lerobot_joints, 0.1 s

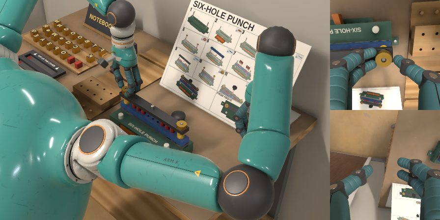R joints 150 112 -91 111 -66 112 109, 381 -413 213, 0 0 -100, -25 97 0, 40, tips 0 -29 146, 12 28 146, -12 28 146. L joints 156 54 -102 121 -58 70 173, 371 35 115, 0 0 -100, 9 100 0, 27, tips 0 23 145, 12 -22 146, -12 -22 146. Torso joints 349. Base. Camera -308 -796 909, 55 54 -64, 71 -71 1
{"right_j1.pos": 150.4, "right_j2.pos": 112.2, "right_j3.pos": -90.8, "right_j4.pos": 111.3, "right_j5.pos": -66.0, "right_j6.pos": 112.1, "right_j7.pos": 109.0, "right_grip.pos": 32, "right_thumb_x.pos": 0.0, "right_thumb_y.pos": -29.0, "right_thumb_z.pos": 145.6, "right_index_x.pos": 11.5, "right_index_y.pos": 28.2, "right_index_z.pos": 146.5, "right_middle_x.pos": -11.5, "right_middle_y.pos": 28.2, "right_middle_z.pos": 146.5, "left_j1.pos": 156.0, "left_j2.pos": 53.7, "left_j3.pos": -101.7, "left_j4.pos": 120.6, "left_j5.pos": -58.1, "left_j6.pos": 70.3, "left_j7.pos": 172.6, "left_grip.pos": 22, "left_thumb_x.pos": 0.0, "left_thumb_y.pos": 22.5, "left_thumb_z.pos": 145.3, "left_index_x.pos": 11.5, "left_index_y.pos": -22.1, "left_index_z.pos": 146.4, "left_middle_x.pos": -11.5, "left_middle_y.pos": -21.5, "left_middle_z.pos": 146.3, "t1.pos": 349.0, "forward.pos": 0.0, "left.pos": 0.0, "turn_left.pos": 0.0}

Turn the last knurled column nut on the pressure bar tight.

{"right_j1.pos": 150.4, "right_j2.pos": 112.2, "right_j3.pos": -90.8, "right_j4.pos": 111.3, "right_j5.pos": -66.0, "right_j6.pos": 112.1, "right_j7.pos": 109.0, "right_grip.pos": 32, "right_thumb_x.pos": 0.0, "right_thumb_y.pos": -29.3, "right_thumb_z.pos": 145.7, "right_index_x.pos": 11.5, "right_index_y.pos": 28.4, "right_index_z.pos": 146.8, "right_middle_x.pos": -11.5, "right_middle_y.pos": 28.4, "right_middle_z.pos": 146.7, "left_j1.pos": 155.8, "left_j2.pos": 53.7, "left_j3.pos": -101.4, "left_j4.pos": 120.6, "left_j5.pos": -58.1, "left_j6.pos": 70.5, "left_j7.pos": 171.8, "left_grip.pos": 21, "left_thumb_x.pos": 0.0, "left_thumb_y.pos": 20.1, "left_thumb_z.pos": 145.3, "left_index_x.pos": 11.5, "left_index_y.pos": -20.2, "left_index_z.pos": 146.3, "left_middle_x.pos": -11.5, "left_middle_y.pos": -19.6, "left_middle_z.pos": 146.2, "t1.pos": 348.9, "forward.pos": 0.0, "left.pos": 0.0, "turn_left.pos": 0.0}
